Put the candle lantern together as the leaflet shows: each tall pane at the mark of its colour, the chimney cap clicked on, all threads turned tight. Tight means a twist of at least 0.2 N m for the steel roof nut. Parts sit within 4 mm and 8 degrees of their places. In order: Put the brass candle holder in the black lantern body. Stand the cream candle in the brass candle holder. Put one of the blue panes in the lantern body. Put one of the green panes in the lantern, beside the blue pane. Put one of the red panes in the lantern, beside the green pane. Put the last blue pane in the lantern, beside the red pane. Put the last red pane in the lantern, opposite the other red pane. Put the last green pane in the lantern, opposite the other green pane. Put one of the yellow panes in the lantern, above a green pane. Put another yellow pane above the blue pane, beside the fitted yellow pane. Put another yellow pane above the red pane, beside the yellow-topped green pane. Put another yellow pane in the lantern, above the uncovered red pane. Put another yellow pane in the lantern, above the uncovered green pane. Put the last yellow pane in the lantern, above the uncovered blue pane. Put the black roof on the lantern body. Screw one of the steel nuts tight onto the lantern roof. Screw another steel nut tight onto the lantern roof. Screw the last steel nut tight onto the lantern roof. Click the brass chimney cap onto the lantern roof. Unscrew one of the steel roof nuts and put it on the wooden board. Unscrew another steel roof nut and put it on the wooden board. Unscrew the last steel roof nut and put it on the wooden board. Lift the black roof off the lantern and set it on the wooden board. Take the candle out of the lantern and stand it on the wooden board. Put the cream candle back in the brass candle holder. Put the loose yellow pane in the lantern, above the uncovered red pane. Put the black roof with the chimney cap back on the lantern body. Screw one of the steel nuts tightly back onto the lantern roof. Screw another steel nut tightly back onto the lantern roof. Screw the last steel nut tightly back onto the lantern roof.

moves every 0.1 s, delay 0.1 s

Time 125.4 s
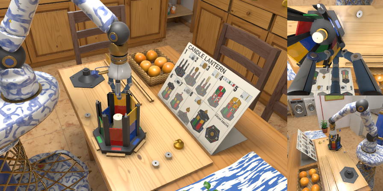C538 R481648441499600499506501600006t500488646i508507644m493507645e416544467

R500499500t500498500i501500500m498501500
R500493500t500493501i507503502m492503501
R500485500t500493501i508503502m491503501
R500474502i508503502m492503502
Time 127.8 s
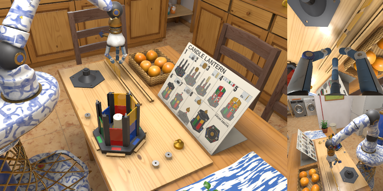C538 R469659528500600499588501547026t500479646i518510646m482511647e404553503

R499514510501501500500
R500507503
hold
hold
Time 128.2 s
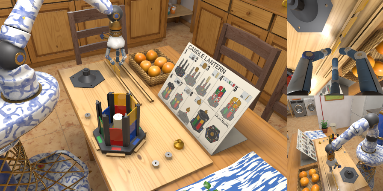C538 R468663532500600500589500545026t500479646i518510646m482511647e406557508

R500500500
hold
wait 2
R501505500t500504500i496498500m504497500
R502511501
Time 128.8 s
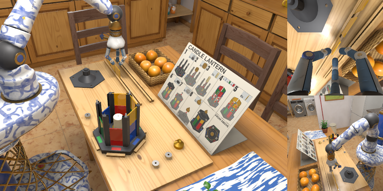C538 R468664533500600500589500546025t500479646i518510646m482511647e406557508

R503519501t500504500i496498500m505497500
R503524501t500504500i496497500m505497500
R502521501t500504500i496497500m505497500
R500514500t500504500i496497500m505497500
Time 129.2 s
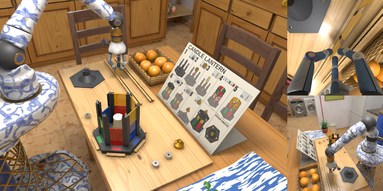C538 R470673533500600500589500546014t500485646i513508647m487507647e409561510

R500506500t500504501i495498500m505497500
R500502499t500504501i495498500m505497500
Rt500499500i495497500m506497499
R500500500t500503499i499498499m503498499
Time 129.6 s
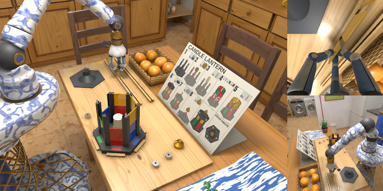C538 R470675533500600500589500546005t500488648i508506647m492505648e410563511

Rt500514492i487491490m514491489
Rt500525485i475485478m525485478
Rt500530479i468481469m532480468
Rm531481469
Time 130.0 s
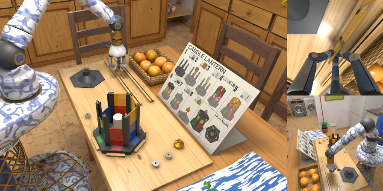C538 R470675533500600500589500546000t500490646i506504645m495504645e410563511

R500498500t500528481i470482471
R500492500t500527481
R500484500
R500471499500501500500
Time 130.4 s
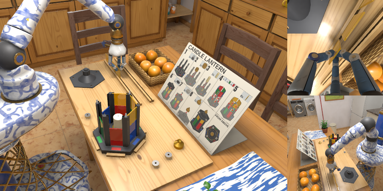C538 R470673533500600500589500546000t500490646i506504645m496504645e410562511

R500460497500502500500e485484491
R500455487500505500500e484480486
R501457475499510499500m530481470
R502465462499516499500
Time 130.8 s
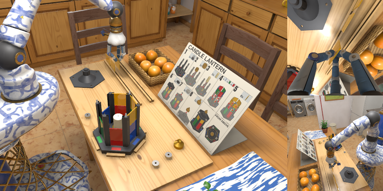C538 R470656529501600500592499540000t500491646i506504645m496504645e404555506

R501474454500521499500
R501479452500524498500
R501480452500526498500
R501480453500526498500
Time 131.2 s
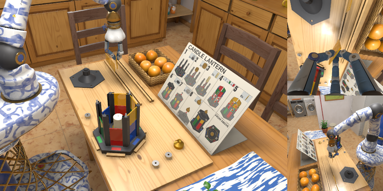C538 R471644509504600501600496509000t500491646i506504645m496504645e399546495

R502481453500526498500
R502481453501526498500
R502480453501526498500
R501480453501527498500
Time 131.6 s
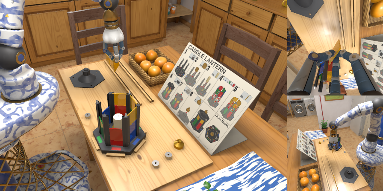C538 R473636488507600501595494469000t500491646i506504645m496504645e395540485

R501481453501527498500
R501481453501526498500
R502481453501526498500e495497488
R502483453502526498500e498498492
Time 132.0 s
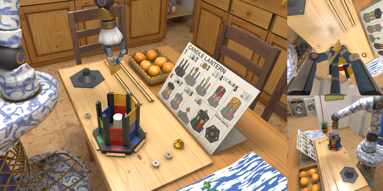C538 R474627467510599501575493434000t500491646i506504645m496504645e392537475

R502486452502526498500
R502491450502526498500
R502495450502526498500
R502497449503525497500
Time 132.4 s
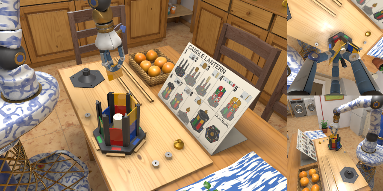C538 R475622446513599501543495410000t500491646i506504645m496504645e393536472

R502498449503525497500
R501498447502523498500
R501500447502519499500
R502505451502514499500
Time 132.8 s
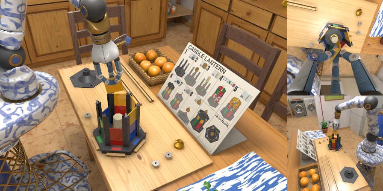C538 R476621423516599501508499400000t500491646i506504645m496504645e403539471

R502510458501509499500
R501513473500504499500
R499514488
R499509497499501499500
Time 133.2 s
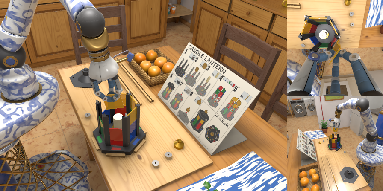C538 R477626407517599501496502400000t500491646i506504645m496504645e415543466

hold
hold
hold
hold
R501501501
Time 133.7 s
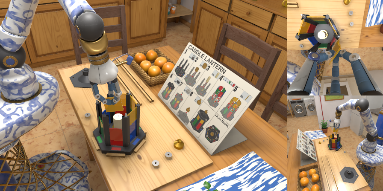C538 R477627407518598500495501400000t500491646i506504645m496504645e416544466

R501503501
R501505501
R501505501
R501505501
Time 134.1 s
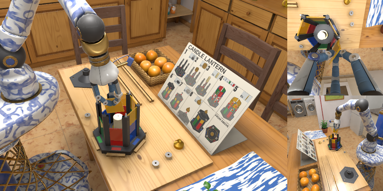C538 R478629407518598500495501400000t500491646i506504645m496504645e416544466

R500505501
R500505500
R500505500
R499505500
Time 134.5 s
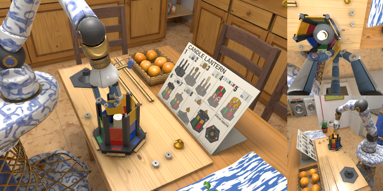C538 R478631408518598500495501400000t500491646i506504645m496504645e417544466

R497505501
R497504501
R499504500
R501505499
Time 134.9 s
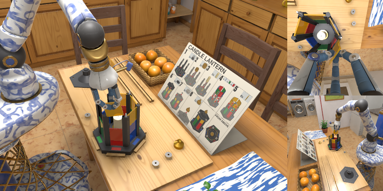C538 R477634408518598500495501400000t500491646i506504645m496504645e417544466

R501505500e505504502
R500502500
hold
hold
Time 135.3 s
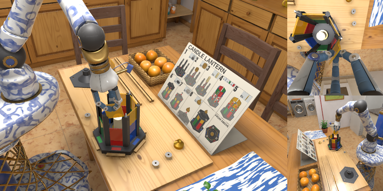C538 R477635408518598500495501400000t500491646i506504645m496504645e419546467

R503502500500500505500
R506505500501501510500
R507510500501501511500
R507515499501501510500t500526482
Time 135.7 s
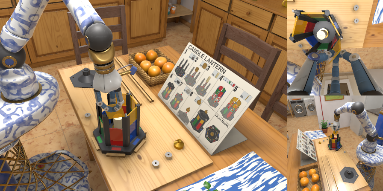C538 R478636408508600501494501400000t500491645i505504644m495505645e423549467

R507522500
R504525500500500502500t500521487i477485481m525484479
R503527500t500507497i491494495m509494495
R502525500t500499500i500500501m499500500
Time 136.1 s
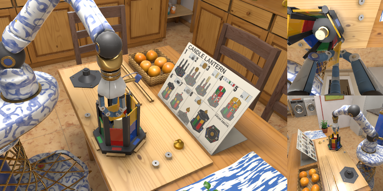C538 R479643408501600501494501400000t500491645i505505644m496505645e431554467

R501516500t500498500i501500500m499500500
Rt500498499i501500499m499500499
Ri501500498m499500499
Rt500498500i502501499m498501499
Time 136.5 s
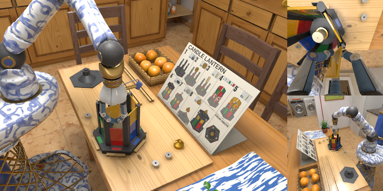C538 R480648408501600501494501400005t500488645i507506645m493506646e433556467

R500498500t500498500
R500492500t500491501i508504501m490505501
R500484501t500493501i509504502m490504501
R500472505
R499464512500499500500
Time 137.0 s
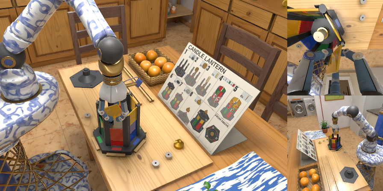C538 R480644408501600501494501400019t500481646i513509645m486510646e431555467

R497471528500496500500
R495484544500492501500i502500500e473485523
R494495553500486501500m500499500e471487524
R494501555500481501500
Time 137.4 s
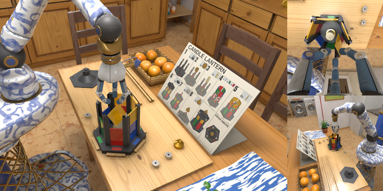C538 R478633419501600500500500400025t500480646i517511646m482511646e421548473

R494503554501477501500
R494504554501475500500t500499500
R494505554500473500500
R493506554500472501500
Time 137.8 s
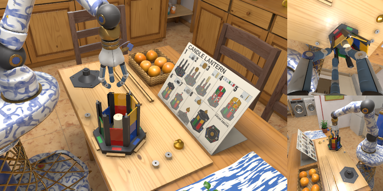C538 R475634443501600501533500406026t500479646i518511646m482510646e407542479

R494509553501473501500
R494511552501473501500
R494513552501473500500
R494513552501473500500
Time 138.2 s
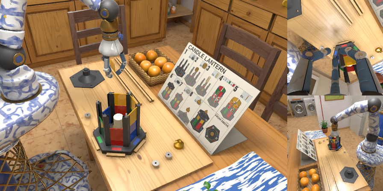C538 R471638467500600500569500428026t500479646i518511646m482510646e399540481

R494513552500473500500
R494514552500473500500
R494514552501473501500
R494514552501473501500
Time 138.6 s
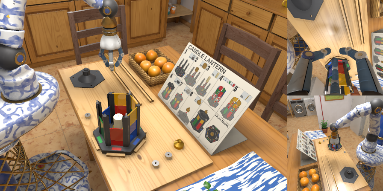C538 R468644490501600500593499462026t500479646i518511646m482510646e397541486

R494513552501473500500e501509521
R494513552501473500500
R494514552501473500500
R495514552500474500500
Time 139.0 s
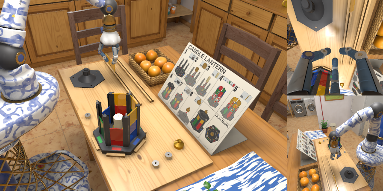C538 R464650514500600500600500504026t500479646i518511646m482510646e398545495

R495513552500477500500
R495514551501481500500
R495516547501487500500
R496517540501492500500
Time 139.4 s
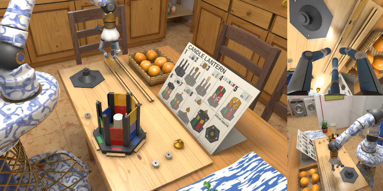C538 R461656537500600499592501538026t500479646i518511646m482510646e400552505

R497516526
R499514513501499499500
R501508504
R501503501501500500500
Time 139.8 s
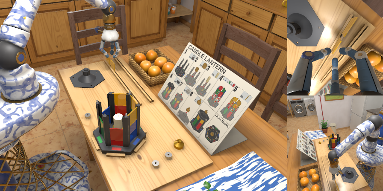C538 R459663549500600499589500546026t500479646i518511646m482510646e401559512

R500500499
hold
hold
hold
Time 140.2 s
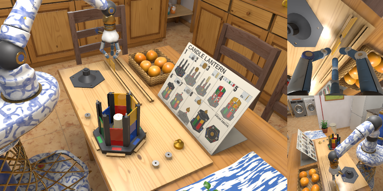C538 R459664550500600500589500546026t500479646i518511646m482510646e402559512

R501505500t500504500i496498500m504498500
R502511500
R503518500t500504500m504498500
R504523500t500504500i496498500m504498500
